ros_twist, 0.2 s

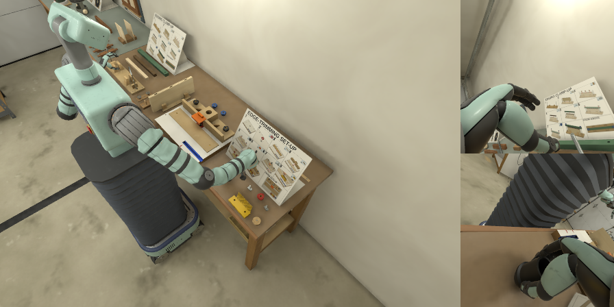R 336 -344 33, 0 0 -100, -50 86 0, 29, tips 13 18 104, 18 60 105, 3 60 105. L 253 618 252, 78 14 -61, -46 -54 -71, 60, tips 12 -3 104, 18 -76 105, 4 -76 105. Base. Camera -125 -911 1182, 39 46 -80, 76 -64 0

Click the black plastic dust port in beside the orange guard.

right_twist: {linear: {x: 0.001, y: 0.000, z: 0.014}, angular: {x: 0.00, y: 0.00, z: 0.00}}
right_gripper: {position: 0.015}
right_thumb: {thumb_x: 0.000, thumb_y: 0.000, thumb_z: 0.000}
right_index: {index_x: 0.000, index_y: 0.000, index_z: 0.000}
right_middle: {middle_x: 0.000, middle_y: 0.000, middle_z: 0.000}
left_twist: {linear: {x: 0.000, y: 0.000, z: 0.000}, angular: {x: 0.00, y: 0.00, z: 0.00}}
left_gripper: {position: 0.061}
left_thumb: {thumb_x: 0.000, thumb_y: 0.000, thumb_z: 0.000}
left_index: {index_x: 0.000, index_y: 0.000, index_z: 0.000}
left_middle: {middle_x: 0.000, middle_y: 0.000, middle_z: 0.000}
cmd_vel: {linear: {x: 0.000, y: 0.000}, angular: {z: 0.00}}
